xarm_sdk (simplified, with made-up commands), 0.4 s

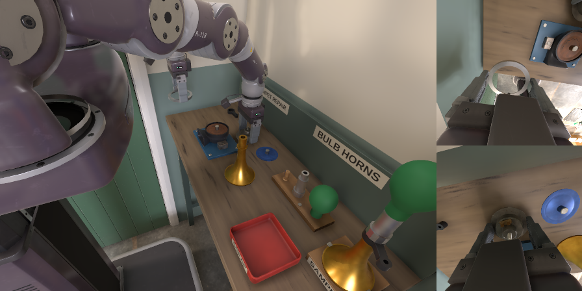R 503 132 19, 0 1 -100, 1 -100 -1, 72. L 308 307 135, 1 0 -100, -2 -100 0, 87. Base. Camera 168 -416 474, 29 72 -63, 93 -37 0
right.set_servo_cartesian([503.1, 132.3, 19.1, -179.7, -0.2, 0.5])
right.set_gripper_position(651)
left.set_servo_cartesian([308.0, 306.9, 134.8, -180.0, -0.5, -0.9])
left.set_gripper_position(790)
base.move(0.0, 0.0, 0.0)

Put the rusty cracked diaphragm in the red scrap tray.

right.set_servo_cartesian([502.6, 133.3, 55.8, -179.6, -0.2, 0.6])
left.set_servo_cartesian([308.3, 306.9, 134.9, -180.0, -0.5, -0.9])
left.set_gripper_position(687)
